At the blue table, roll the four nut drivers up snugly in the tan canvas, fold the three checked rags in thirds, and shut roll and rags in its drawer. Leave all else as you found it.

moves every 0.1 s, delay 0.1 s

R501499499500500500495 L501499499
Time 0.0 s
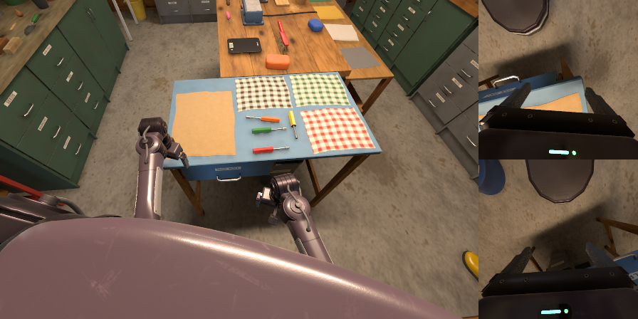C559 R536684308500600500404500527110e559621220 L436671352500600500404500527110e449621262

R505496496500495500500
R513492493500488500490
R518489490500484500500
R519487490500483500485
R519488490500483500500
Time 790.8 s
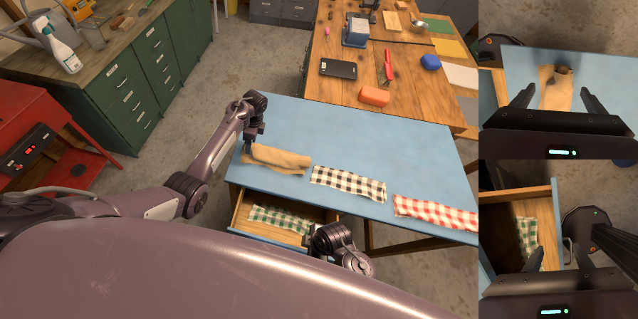C559 R562683272500600500472500404059e556611185 L516663371500600500527500596091e470607293

R499515498
R500514498
R499514499
R499513498
R498509495
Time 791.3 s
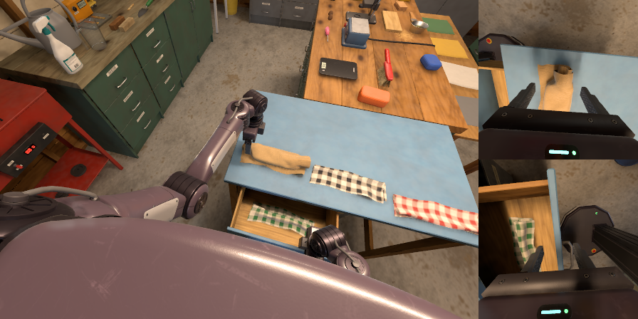C559 R562692272500600500472500404057e561612186 L516663371500600500527500596091e470607293

R497504493501500500496
R497502490
R497500490
R497499491e499496495
R497500491e499496495
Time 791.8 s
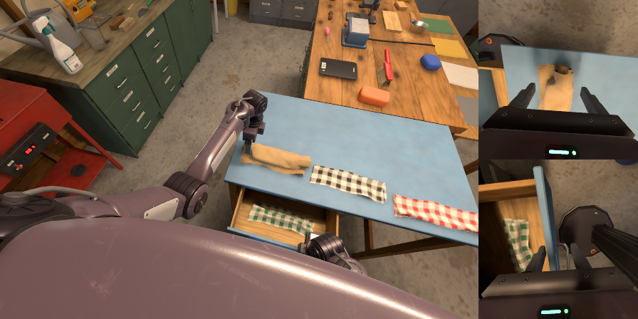C558 R561694268500600500472500404050e565610183 L516663371500600500527500596091e470607293

R496500490e502496494
R495500486e504495492
R493500481e505492490
R493500479
R493500478
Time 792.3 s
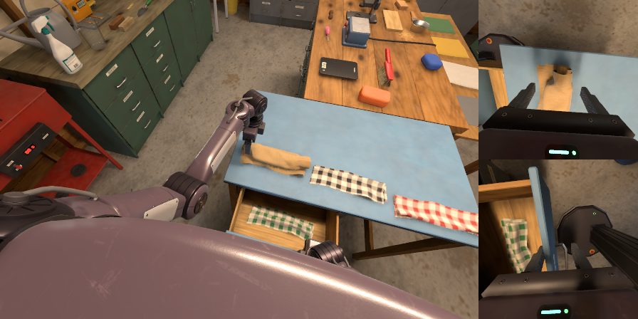C559 R560694263500600501472501404052e566606178 L515663370500600500527500596091e470607292

R493500479
R493500480
R493500480
R493500479
R493500479
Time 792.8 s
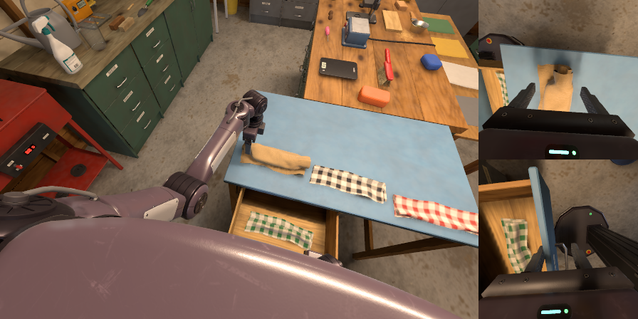C559 R557694254500600501472501404052e571601173 L516663370500600500527500596091e470607292

R493500479
R493500480
R493500480
R493500480
R493500481
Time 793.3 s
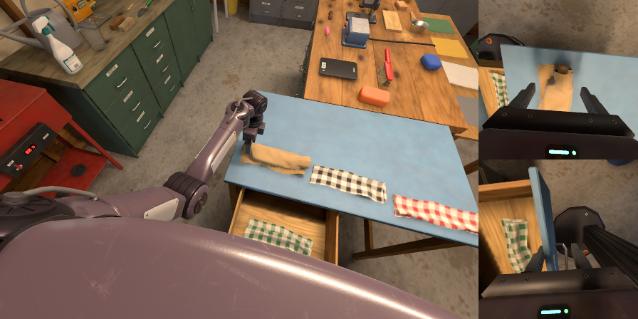C559 R555694247500600501472501404052e576596169 L516663371500600500527500596091e470607292

R494500483
R495500485
R495500486
R495500487
R495500488
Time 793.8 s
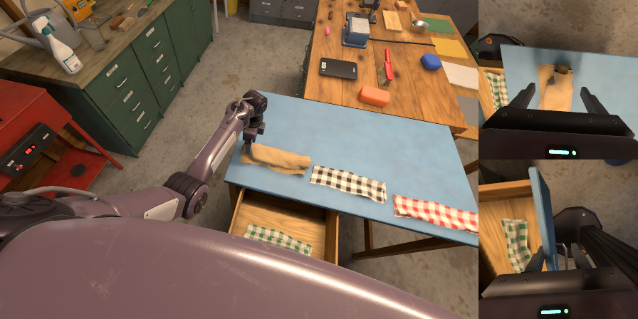C559 R553694241500600501472501404051e580592168 L516663371500600500527500596091e470607292

R495500488
R495500487
hold
hold
hold
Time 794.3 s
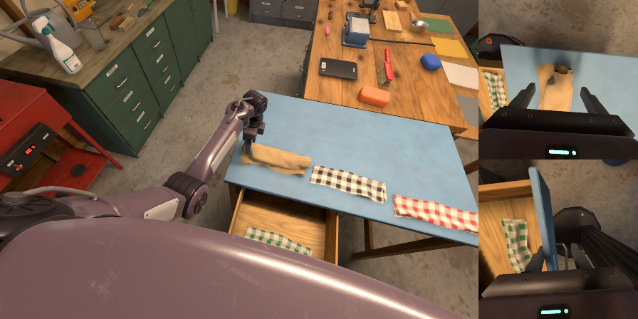C559 R553694238500600501472501404051e582590167 L516663371500600500527500596091e470607293

R498498497498499500500 L498500499
R498495500 L498500500
R498489502
R499483503501500499500e501496497
R500481503502500498500e506493497
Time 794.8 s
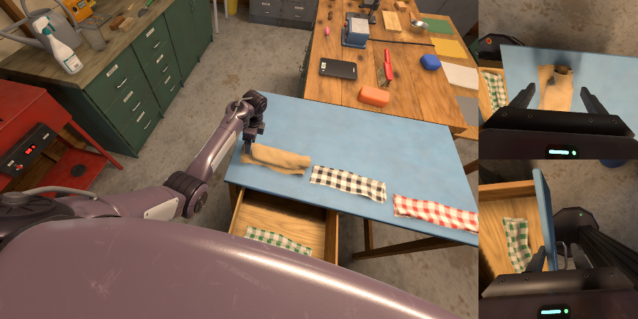C558 R552692239499600500473499404050e581591167 L515663371500600500527500596091e470607293

R500480503503500499500e510491498 L499499501
R501479504503500499500
R501479508503500499503
R501481518503500499500
R503482529503500499507 L499500499501500500497
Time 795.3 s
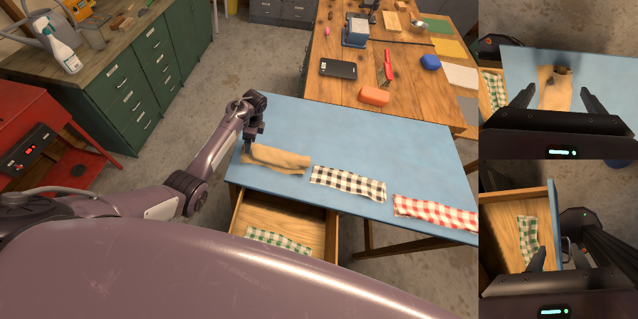C558 R553680243502600505473505404050e587586166 L515663372500600500527500596091e470607294

R503485535503500499500
R503488538502500499511 L498499500500500499500
R503488541502500499500
R503488541503500499503
R504489541503500499500 L499500500
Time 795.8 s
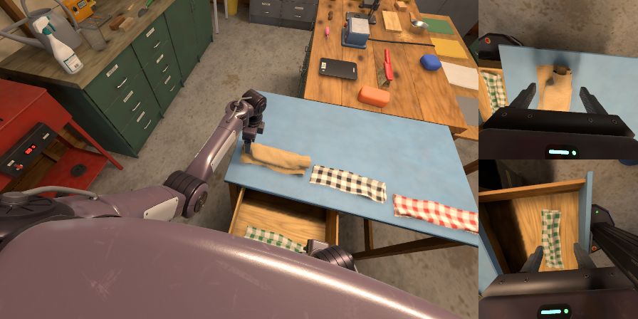C558 R556672265503599510473511404064e576598171 L516663372500600500527500596088e470607294

R505489541502500500504
R504489540502500500500
R503490539503500499503
R505491540
R506493541500500500503
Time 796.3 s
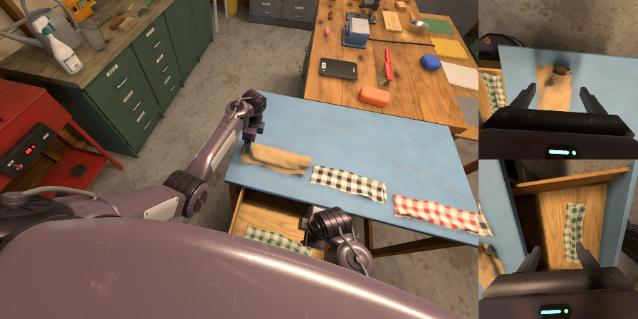C559 R559667287504599514473515405071e565612187 L515663372500600500527500596088e470607294

R506494540 L499500500
R505495539498500500500
R505496539497500501500 L499500500
R506496540497500501505
R507497540497500501500
